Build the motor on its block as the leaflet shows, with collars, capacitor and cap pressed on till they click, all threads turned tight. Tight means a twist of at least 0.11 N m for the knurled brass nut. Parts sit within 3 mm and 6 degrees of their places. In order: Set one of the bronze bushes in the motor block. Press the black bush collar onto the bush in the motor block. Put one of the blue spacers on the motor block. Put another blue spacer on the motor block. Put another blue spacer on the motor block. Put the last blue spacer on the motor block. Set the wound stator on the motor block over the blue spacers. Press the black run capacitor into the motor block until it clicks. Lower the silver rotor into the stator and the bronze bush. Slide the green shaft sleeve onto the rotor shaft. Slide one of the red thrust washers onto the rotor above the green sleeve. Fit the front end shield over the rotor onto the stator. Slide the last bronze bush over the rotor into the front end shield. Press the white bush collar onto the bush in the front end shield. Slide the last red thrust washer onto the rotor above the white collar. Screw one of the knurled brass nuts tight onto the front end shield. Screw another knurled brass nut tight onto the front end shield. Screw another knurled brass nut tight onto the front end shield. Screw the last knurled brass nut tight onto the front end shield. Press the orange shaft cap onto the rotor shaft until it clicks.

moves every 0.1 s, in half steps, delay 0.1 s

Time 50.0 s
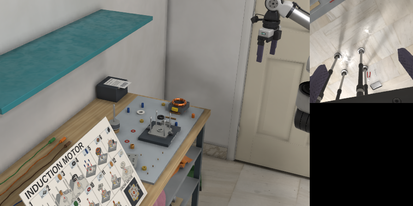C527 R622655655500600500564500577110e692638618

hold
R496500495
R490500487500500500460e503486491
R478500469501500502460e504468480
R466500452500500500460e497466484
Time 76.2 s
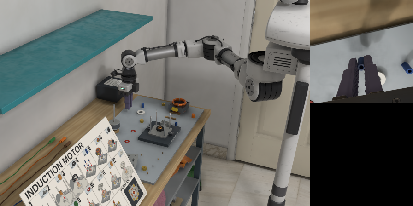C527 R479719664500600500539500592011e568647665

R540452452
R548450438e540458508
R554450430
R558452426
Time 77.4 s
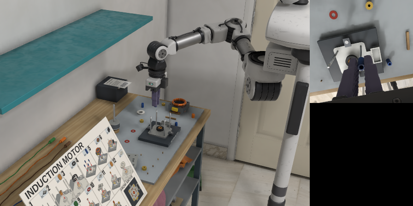C527 R508698626500600500539500592011e588630668

R502506496
hold
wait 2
R500502500
R500504500
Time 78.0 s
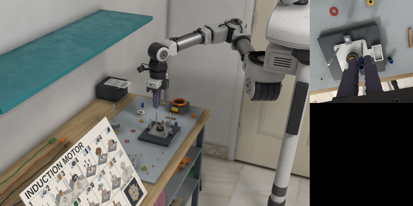C527 R508699626500600500539500592011e588631668

R500508500
R500512500
R500514500
R500512500
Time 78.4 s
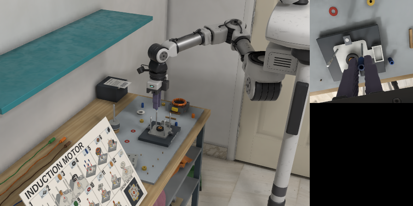C527 R508701626500600500539500592011e588632668

R500508500
hold
hold
hold
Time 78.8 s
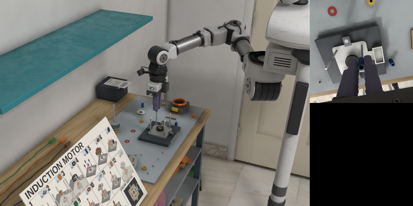C527 R508702626500600500539500592011e587632668

R500516502
R500536502e496512502
R500556500e490520502
R500564500
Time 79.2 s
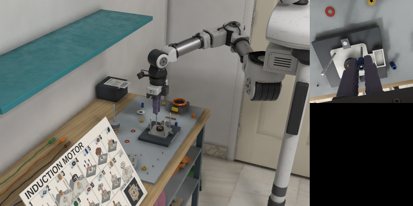C527 R508711626500600500539500592011e586635669

R500560498
R500548500
R500532500
R500516500
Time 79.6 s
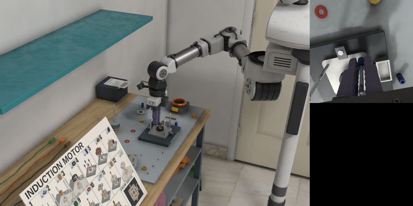C527 R508720626500600500539500592011e585641669

R500506500
hold
hold
R500502500500500500507
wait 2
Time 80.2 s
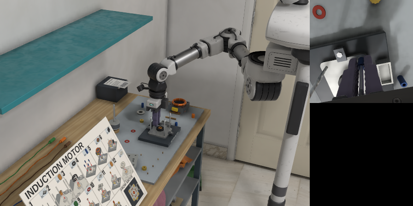C527 R508720626500600500539500592013e585641669

hold
R500488500
R502466500
R502446500e508468496
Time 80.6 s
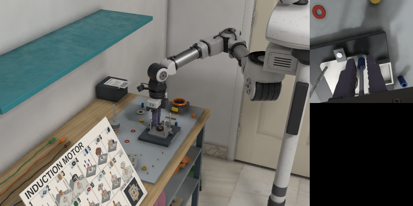C527 R508719626500600500539500592018e586640669

R500436500e508460494
R500434500e508464494
R500438502e508470494
R498450506500500500508e508478496
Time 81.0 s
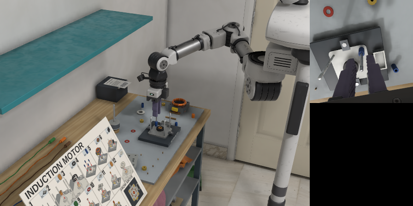C527 R508705626500600500539500592018e587632668

R496470516e506490498
R490488532e506498500
R482504554e504508502
R476516574e504516504
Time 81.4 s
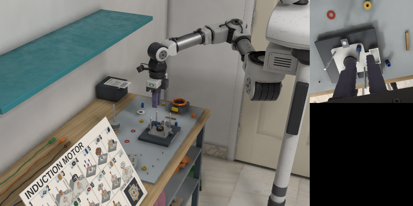C527 R507700631500600500539500592026e589632668

R474524586e504522506
R472528594e500526506
R470534596e490526504
R470536596
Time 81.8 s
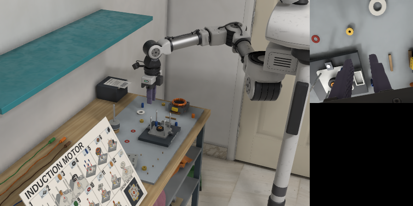C527 R501706652500600500539500592026e589637669

R470536596
R472536590
R474536582
R480530564e478518498
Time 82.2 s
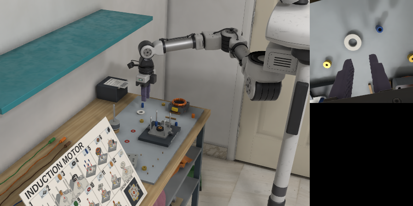C527 R496713670500600500539500592026e584644670

R486526542
R492518522
R496512506
hold
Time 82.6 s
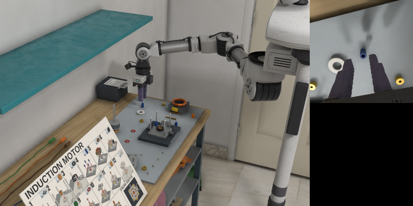C527 R493718677500600500539500592026e582646669

R500502500
hold
hold
hold
R502520500
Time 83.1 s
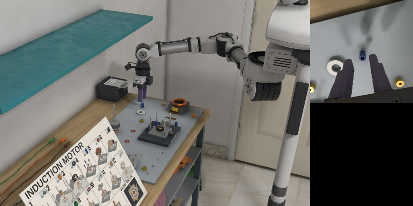C527 R493718678500600500539500592026e582646669

R502540502
R502540502
R502524502
R502510500
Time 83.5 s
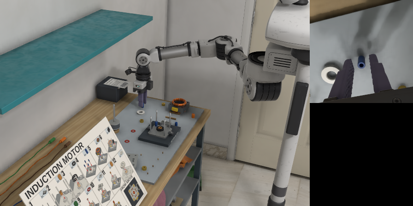C527 R494725678500600500539500592026e582651670

hold
hold
R500500500500500500483
hold
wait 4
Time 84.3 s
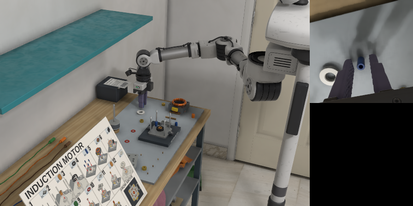C527 R494726678500600500539500592019e582651670

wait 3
R500500500500500500497
hold
hold
R500490500
R500480498
R504472492e506476500
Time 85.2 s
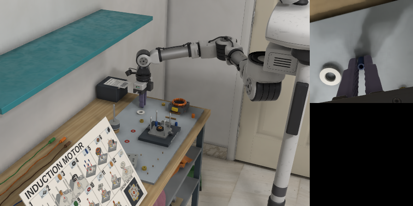C527 R494724678500600500539500592011e583650670

R510466480
R520462460
R530460440
R540458424
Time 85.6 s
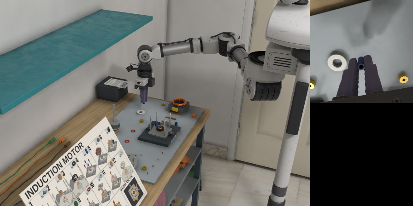C527 R498716670500600500539500592011e587644670

R544456414e538464500
R546458410e534462498
R546458410e530464496
R546460410e526468496
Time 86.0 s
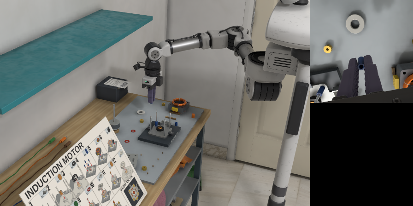C527 R506708654500600501539499592011e595636670

R546462410e520470494
R546466410498500498500e514472494
R544474410e512476496
R540482418e504482496
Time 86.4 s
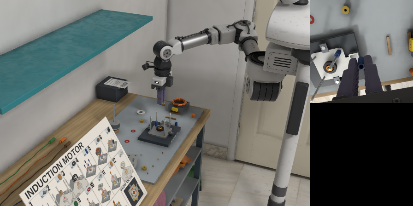C527 R515700634500600501539500592011e598630669

R534490430e498486496
R524496452e498490498
R514500470e498494498
R508504486
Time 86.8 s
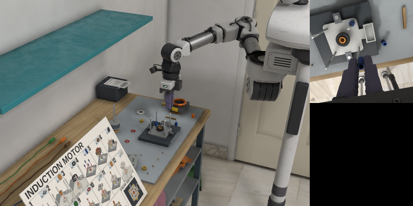C527 R522698622500600500539500592011e598628668

R502504496
R500502500
hold
hold
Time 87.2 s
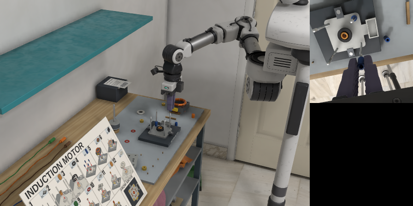C527 R522699620500600500539500592011e598628668

R500504500
R498506500
R498508498
R500510500
R500512500
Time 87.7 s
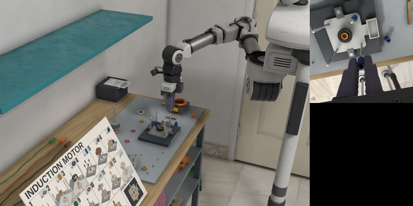C527 R522700620500600500539500592011e597629668

R500514500
hold
hold
hold
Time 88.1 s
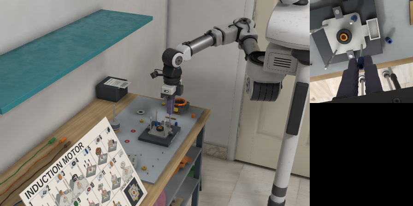C527 R522702620500600500539500592011e597630668

R500518500
R500538500
R500554500
R500562500e488528506
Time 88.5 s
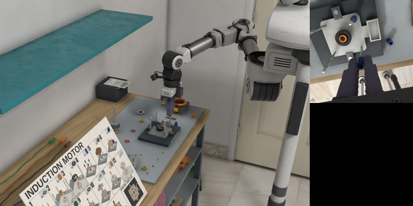C527 R522707620500600500539500592011e596633669

R500558500e490526506
R500548500e492522504
R500532500e494512502
R500518500e498508502
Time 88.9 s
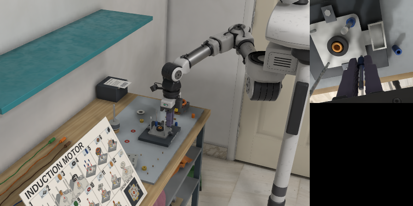C527 R522720620500600500539500592011e594638670

hold
hold
R500504500500500500507
hold
